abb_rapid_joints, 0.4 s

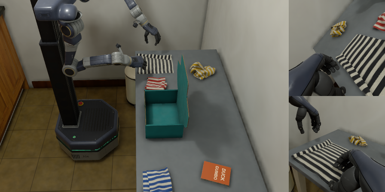R joints 28 -8 -23 110 36 -63 -17, 431 -85 866, 7 47 -88, 96 21 19, 37, tips 15 21 124, 21 73 126, 4 73 125, -13 73 122, -28 75 109. L joints 39 92 -118 98 50 -39 65, 526 122 903, 0 0 -100, -94 33 0, 47, tips 15 -16 125, 21 -78 126, 4 -78 126, -13 -79 122, -28 -81 109. Torso joints 612. Base. Camera 448 -1612 2044, 1 72 -69, 100 -2 0
T_ROB_R: MoveAbsJ [27.5,-8.4,-22.5,109.8,35.9,-63.4,-16.9], vmax, fine, tool0;
T_ROB_R: g_MoveTo 36.8;
T_ROB_R: Set_thumb [14.7,21.1,124.4];
T_ROB_R: Set_index [21.4,73.0,125.6];
T_ROB_R: Set_middle [3.9,72.7,125.4];
T_ROB_R: Set_ring [-12.7,73.3,121.6];
T_ROB_R: Set_little [-27.8,75.3,109.3];
T_ROB_L: MoveAbsJ [38.7,91.8,-117.8,97.6,50.1,-38.7,64.8], vmax, fine, tool0;
T_ROB_L: g_MoveTo 47.3;
T_ROB_L: Set_thumb [14.6,-15.7,124.5];
T_ROB_L: Set_index [21.0,-77.9,125.7];
T_ROB_L: Set_middle [3.6,-78.1,125.6];
T_ROB_L: Set_ring [-12.5,-78.6,121.8];
T_ROB_L: Set_little [-28.1,-80.9,108.9];
Set_torso [611.7];
Set_base [0.0,0.0,0.0];

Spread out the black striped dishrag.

T_ROB_R: MoveAbsJ [23.8,-1.9,-27.1,112.9,22.6,-68.3,-3.6], vmax, fine, tool0;
T_ROB_R: g_MoveTo 39.0;
T_ROB_R: Set_thumb [14.7,20.1,124.4];
T_ROB_R: Set_index [21.3,73.2,125.5];
T_ROB_R: Set_middle [3.9,73.7,125.4];
T_ROB_R: Set_ring [-12.6,74.3,121.6];
T_ROB_R: Set_little [-27.8,77.0,109.3];
T_ROB_L: MoveAbsJ [38.0,91.7,-117.8,95.6,51.2,-37.4,63.0], vmax, fine, tool0;
T_ROB_L: g_MoveTo 66.2;
T_ROB_L: Set_thumb [15.5,-6.5,124.5];
T_ROB_L: Set_index [21.1,-87.1,125.7];
T_ROB_L: Set_middle [3.6,-86.9,125.6];
T_ROB_L: Set_ring [-12.6,-87.5,121.8];
T_ROB_L: Set_little [-27.1,-89.1,109.0];
Set_base [0.0,0.2,0.0];
